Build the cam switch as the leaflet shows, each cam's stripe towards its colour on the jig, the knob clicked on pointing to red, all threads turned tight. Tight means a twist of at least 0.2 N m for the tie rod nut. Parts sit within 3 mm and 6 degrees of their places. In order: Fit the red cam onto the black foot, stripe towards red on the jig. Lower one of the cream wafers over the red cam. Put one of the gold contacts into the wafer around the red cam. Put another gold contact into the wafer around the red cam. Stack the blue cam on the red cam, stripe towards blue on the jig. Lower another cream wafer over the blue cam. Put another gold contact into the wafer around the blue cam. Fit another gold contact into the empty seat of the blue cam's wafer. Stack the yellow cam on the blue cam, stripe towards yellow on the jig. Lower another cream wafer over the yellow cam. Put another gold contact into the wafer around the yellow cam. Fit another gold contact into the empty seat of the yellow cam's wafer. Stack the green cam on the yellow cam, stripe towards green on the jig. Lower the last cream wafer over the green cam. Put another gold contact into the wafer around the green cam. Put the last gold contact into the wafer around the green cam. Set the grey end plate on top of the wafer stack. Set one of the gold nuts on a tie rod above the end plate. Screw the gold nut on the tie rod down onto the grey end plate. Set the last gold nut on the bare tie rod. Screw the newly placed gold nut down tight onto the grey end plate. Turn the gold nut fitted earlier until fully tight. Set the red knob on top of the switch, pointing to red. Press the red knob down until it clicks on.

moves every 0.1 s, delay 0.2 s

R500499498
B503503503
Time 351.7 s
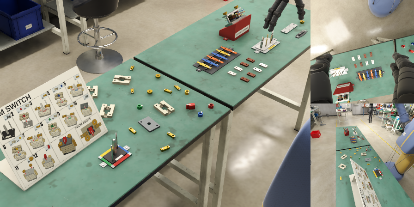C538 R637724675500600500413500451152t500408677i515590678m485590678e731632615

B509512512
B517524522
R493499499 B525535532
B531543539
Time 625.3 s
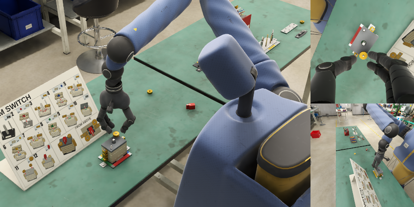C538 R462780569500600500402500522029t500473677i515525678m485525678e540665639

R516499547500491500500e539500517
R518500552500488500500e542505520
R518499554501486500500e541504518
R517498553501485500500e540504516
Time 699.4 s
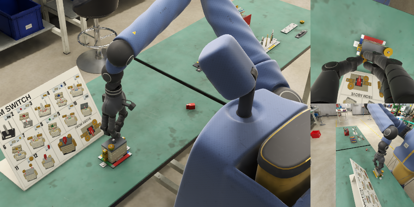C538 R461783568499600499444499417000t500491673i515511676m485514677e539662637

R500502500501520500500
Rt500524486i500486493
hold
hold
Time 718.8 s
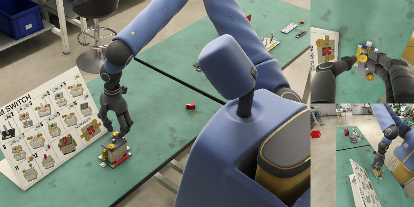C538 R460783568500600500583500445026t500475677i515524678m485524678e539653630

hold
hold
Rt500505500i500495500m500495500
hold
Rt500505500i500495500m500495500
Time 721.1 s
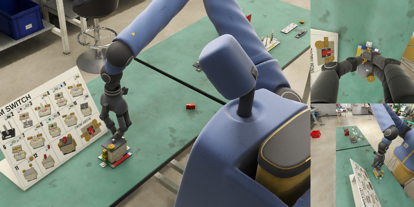C538 R461784568500600500581500441000t500490672i515508676m485514677e539653630

R499502498500513500500
R499502498500507500500
hold
hold
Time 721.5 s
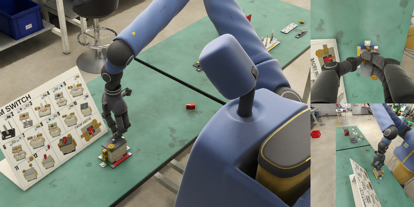C538 R461784569500600500568500427000t500490672i515507676m485515677e539654631

R498501498i500481489
R498499498t500515491i500489493m500483492
R498496498t500498500i500504499m500497498
R499493498t500486504i500515502m500507501
R499491498t500483504i500518503m500509501
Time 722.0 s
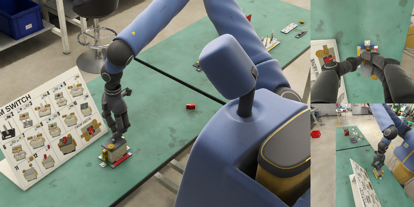C538 R461783568500600499568500427000t500490672i515507675m485515677e539654632

R500491498500498500500t500486504i500517503m500510502
R499494498501484500500t500495501i500507501m500505501
R498497498501468500500i500501500
R499499497501457500500i500498500e499491491
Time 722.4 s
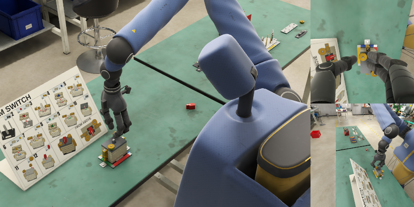C538 R460780568500600499571500429027t500475677i515525678m485523678e541653631

R500499497500454500500
R500499497500455500500e501491492
R500500498500459500500
R500503498500474500500
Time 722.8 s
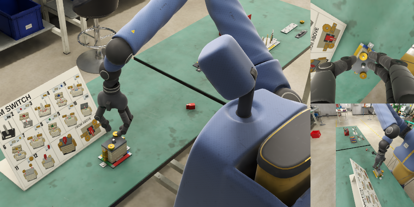C538 R460780567500600500599500484027t500475676i515524678m485524678e540649628

R500507498
R500509498
R500508499
R501504499
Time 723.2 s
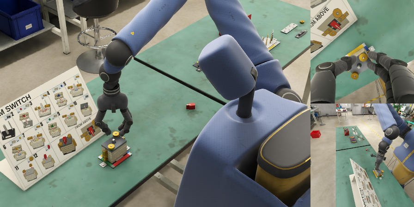C538 R460783567500600500599500515026t500475676i515524678m485524678e539647626

hold
R500499498
hold
hold
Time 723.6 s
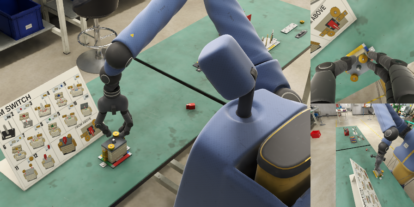C538 R460784567500600500599500515026t500475676i515524678m485524678e539649627

hold
Rt500505500i500495500m500495500
R500499499
Ri500495500m500495500
Rt500505500i500495500m500495500
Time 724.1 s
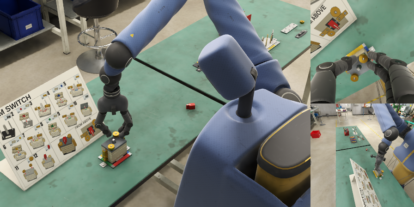C538 R460784567500600500599500515022t500477676i515522678m485522678e538649627

Ri500499500m500495500
Rt500499500m500495500
Rt500505498i500495498m500496498
Rt500519492i500484494m500486494
Rt500527487i500478491m500481491
Rt500526486m500480491
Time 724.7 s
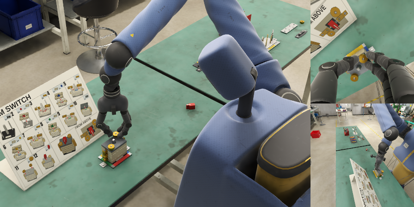C538 R460784567500600500599500515013t500481676i515518678m485516678e539649627

Rt500522489i500481492
hold
Rt500517491i500482492
Rt500518490i500481491m500482492
hold
R500502499500505500500t500519489i500480490m500481491
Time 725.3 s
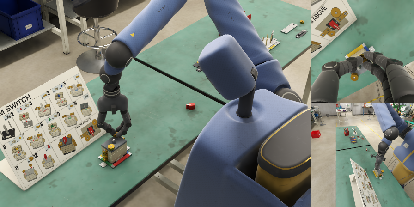C538 R460784567500600500599500515000t500491672i515514677m485513676e539649627

R500502499500517500500e498504503
R499502499501526500500t500521488i500479490m500480490
R499502499501529500500
R500502499500525500500
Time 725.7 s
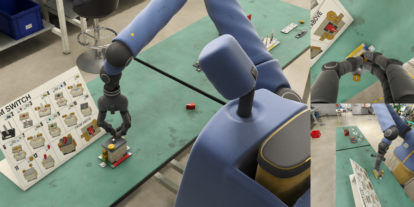C538 R460784567500600500600500499000t500491672i515514677m485513676e539649627

R500502499500514500500t500522487i500477489m500478490
hold
Rt500524486i500476488m500477489
hold
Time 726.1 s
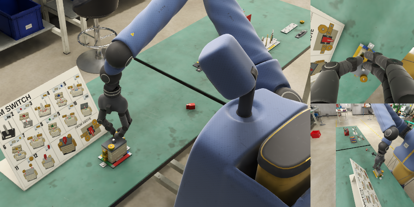C538 R460784568500600500596500473000t500491672i515514677m485513676e538651629

R499502499500505500500
R500502499500514500500
R500502499500521500500e500506504
R500502499500523500500
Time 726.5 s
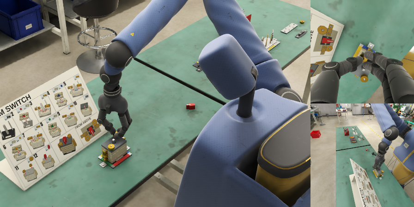C538 R460784568500600500595500468000t500491672i515514677m485513676e538651629

R500502499500519500500
R500502499500511500500
hold
hold
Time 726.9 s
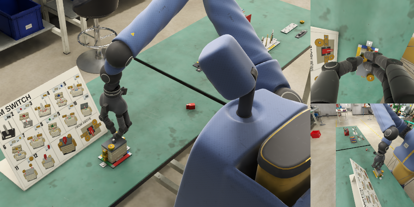C538 R460784568500600500583500444000t500491672i515513677m485513677e539653630

R499500499
R499499499t500517491i500483492m500483492
R500496499t500500499i500497498m500498498
R500493499t500486504i500508501m500509501
R499490499t500483504i500511501m500511501
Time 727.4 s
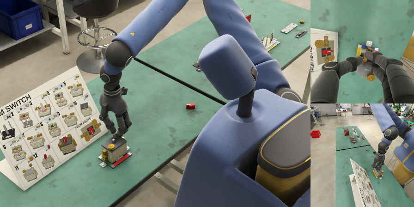C538 R460784568500600500582500443000t500491673i515513677m485513677e539653630

R499489498t500485504i500512502m500511502
R500492498t500494501i500506501m500505501
R500495499i500501500
hold
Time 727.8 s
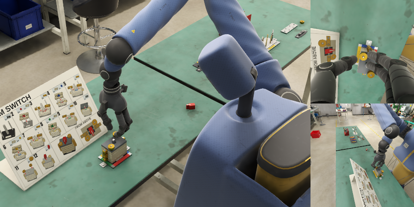C538 R460780568500600500582500442026t500475676i515524678m485523678e540652630

hold
hold
Rt500497501i500503501m500503501
Rt500481506i500519505m500519505
Rt500457506i500537505m500537505
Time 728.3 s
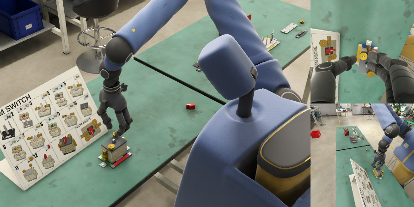C538 R460779568500600500581500442027t500475676i515524678m485524678e540651630

Rt500447501i500555500m500555500
Rt500456495i500549495m500549495
Rt500475494
Rt500485495
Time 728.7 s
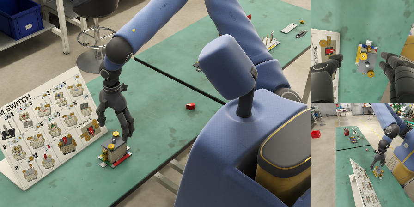C538 R460779568500600500581500442120t500427682i515569683m485569683e540651630

Ri500504499
Rt500496499
Rt500501500
R503497501t500510500i500491500m500491500
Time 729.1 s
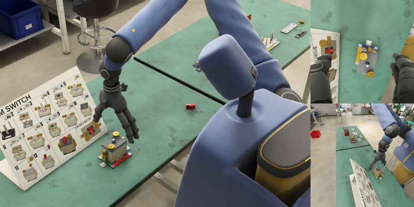C538 R460779568500600500581500442152t500407676i515591678m485590678e540651630

R508495505500501500500t500513500i500488500m500488500
R517495513500503500500t500512500i500489500m500488500e521497510
R528497522500505500500t500509500i500489500m500489500e532499516
R538498530500507500500t500507500i500489500m500489500e543503522
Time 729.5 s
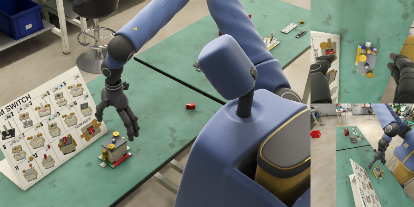C538 R462778570500600500581500441139t500418677i515580679m485580678e543651631

R544499535500509499500t500506500i500489500m500489500e551506526
R546499538500511499500t500506500i500489500m500489500e556507525
R546499538500512499500t500507500i500489500m500489500e559508523
R546499538501514499500t500507500i500489500m500489500e560510520
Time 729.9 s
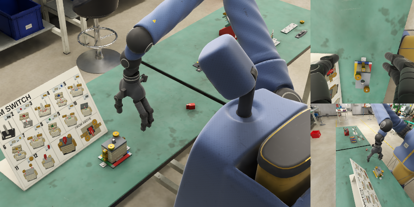C538 R479778584500600500573500432117t500427677i515567678m485567678e561651639

R546499538501516499500t500508500i500489500m500489500e561512518
R546499538501517499500t500509500i500489500m500488500e563513515
R547500539501518499500t500509500i500489496m500488495e563515512
R547505539501518499500t500509500i500488491m500488490e563520511
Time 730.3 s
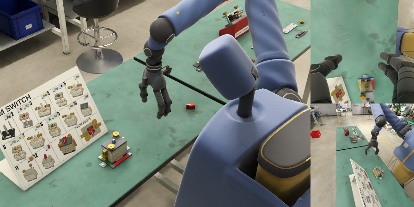C538 R500778601499600499557500418095t500436677i515554678m485553678e588655648

R546512539501518499500t500509500i500488485m500487483e559526511
R546523538500519499500t500509499i500488486m500489487e556533511
R545533538501519499500t500511492i500489491m500490492e552538510
R540538533501516499500t500512487i500490496m500491498e543538508
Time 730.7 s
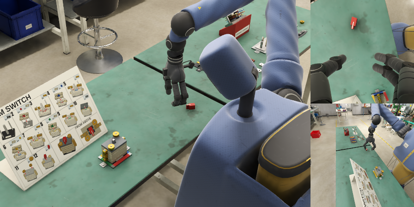C538 R520782618499600499532500405066t500448677i515537666m485536665e616664653

R532537526501513499500t500512484m500494499
R520528517501508499500t500511489m500496500
R510518507501504499500t500508494i500498500
R503509501t500507498m500499500
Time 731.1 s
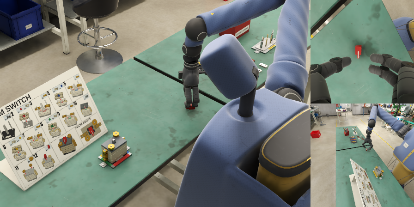C538 R536798631500600499511499401040t500464662i515527660m485526660e635679656

Rt500505500
Rt500495502i500498499m500498499
R500499499t500502500i500499500m500500499
Rm500501500
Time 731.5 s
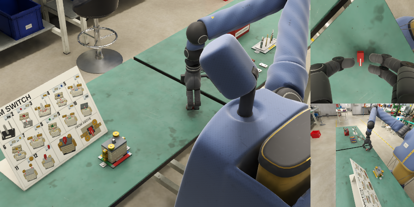C538 R538802633500600499509499400031t500472659i515525660m485525660e637683657

R499500500t500505499i500501500m500501500
R499502500501498500500
R500505500501497500500
R500506501501496500500
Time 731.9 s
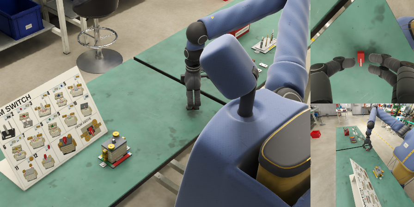C538 R538802633500600499509499400029t500473658i515525660m485525660e637683657

R500506501
R499507499
R500506498e501504501
R500503499e502502500
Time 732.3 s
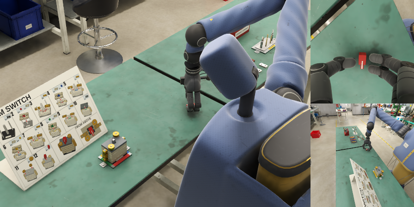C538 R538806634500600500514500401029t500473658i515525660m485525660e636685658

hold
hold
R500498498
hold
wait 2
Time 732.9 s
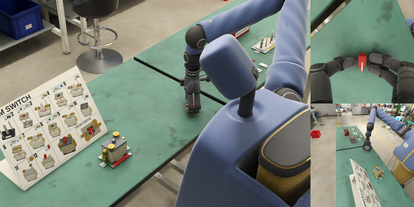C538 R538807634500600501514500401029t500474658i515525660m485525660e635685658

hold
Rt500504500i500495500m500495500
R500498498
Rt500504500i500495500
Rt500503500i500495500m500495500
Rt500503500i500495500
Rt500503500i500495500m500495500
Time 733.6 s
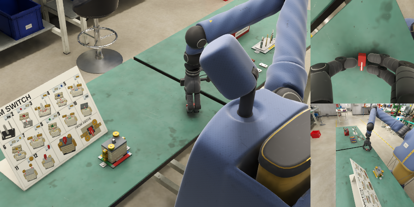C538 R538807633500600501514500401021t500477659i515521660m485521660e635685658

Rt500504500i500495500m500495500
Rt500499500i500501500m500495500
Ri500501500m500499501
Rt500503498i500497498m500499499
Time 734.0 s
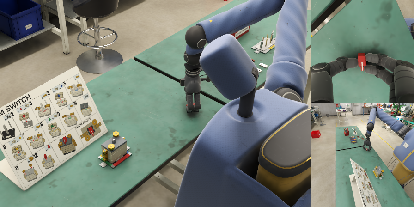C538 R538807633500600501514500401013t500480659i515516660m485516660e635685658

Rt500507496i500494497m500497497
Rt500509496i500492497m500495497
R499495499
R499488499t500508497m500495498
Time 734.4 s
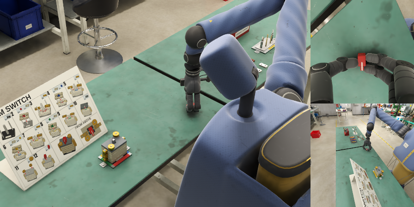C538 R538807633500600501514500401012t500481658i515516660m485514660e635685658

R497477496500497500500i500492497
R493465491500493500500e501483493
R484457483500487500500m500494497e490473492
R473454473500479500500e476466491
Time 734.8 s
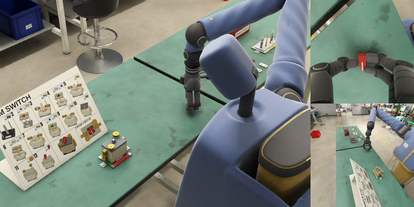C538 R537802633500600500515500401011t500482658i515516660m485514659e636683657

R464461464500472500500e462466492
R459473458500465500500e452469493
R456486456500461500500e444475495
R456494456499459500500e440481494
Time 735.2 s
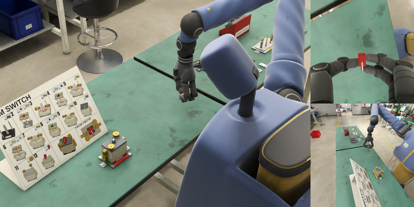C538 R527785623500600501543501410010t500482658i515516660m485514659e625668653

R456498455499459500500e439485493
R456500455499459500500e440488491
R456500455499460501500e440490488
R456499455499460501500e442492486
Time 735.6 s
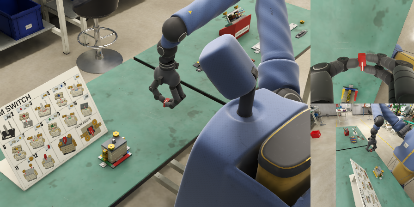C538 R508781605501600501586500450010t500482658i515516660m485514659e598657650

R456499455499462501500e443493483
R455500455499463501500e443494480
R455499455499465501500e445495478
R456500455499467500500e445497475
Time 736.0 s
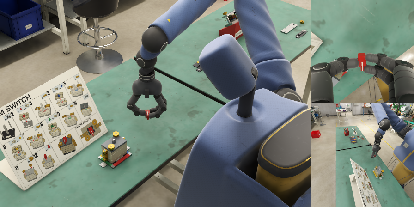C538 R489781586501600501600499506010t500482658i515516660m485514659e570651642

R458500457499471501500e451499475
R462499462499477501500e458499476
R470500470499484501500e468501481
R480503479499490501500
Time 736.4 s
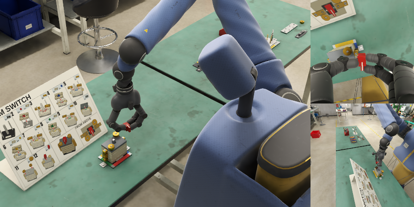C538 R470781567501600501585499552010t500482658i515516660m485514659e546648630

R490503489499494501500
R496501496
hold
hold
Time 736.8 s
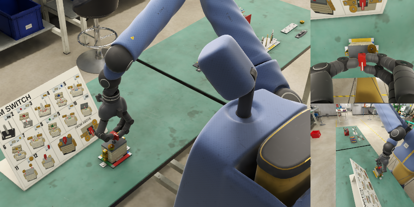C538 R460782558501600500574500567010t500482658i515516660m485514659e535648623

hold
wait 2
R501500499
hold
R500500499
